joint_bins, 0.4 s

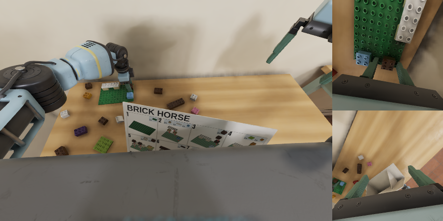R joints 134 68 -79 117 -71 110 -87, 400 -340 352, 0 0 -100, -65 -76 0, 110. L joints 106 14 -101 44 -88 72 -55, 657 183 27, 0 -1 -100, 100 8 0, 51. Torso joints 402. Base. Head -3 60. Camera 182 -3 550, 50 -3 -87, -5 -100 0

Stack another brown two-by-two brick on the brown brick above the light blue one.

128 128 128 128 128 128 128 255 145 170 125 206 122 134 147 117 128 128 128 128 128 128
